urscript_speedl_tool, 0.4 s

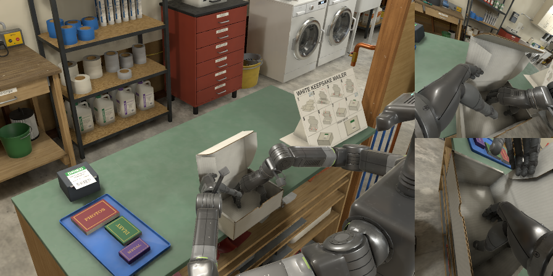R 171 988 1088, 6 100 4, -100 6 -4, 68, tips 15 6 124, 21 88 126, 4 88 125, -13 89 122, -28 90 109. L 74 863 1037, 63 52 58, 68 0 -74, 96, tips 15 12 123, 21 -106 124, 4 -107 125, -13 -107 121, -28 -104 102. Base. Camera 1869, 1 54 84, 100 -1 0

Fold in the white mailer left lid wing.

speedl(in_tool([0.000, 0.000, 0.000, 0.00, 0.00, 0.00]), a=5) # right
rq_move(81) # right
set_thumb([0.000, 0.000, 0.000]) # right
set_index([0.000, 0.000, 0.000]) # right
set_middle([0.003, 0.000, 0.000]) # right
set_ring([0.000, 0.000, 0.000]) # right
set_little([0.000, 0.000, 0.000]) # right
speedl(in_tool([-0.053, 0.091, -0.085, 0.00, 0.00, 0.00]), a=5) # left
rq_move(0) # left
set_thumb([0.000, 0.000, 0.000]) # left
set_index([0.000, 0.000, 0.000]) # left
set_middle([0.000, 0.007, 0.002]) # left
set_ring([0.000, 0.000, 0.000]) # left
set_little([0.000, 0.000, 0.000]) # left
set_base([0.000, 0.000, 0.000])
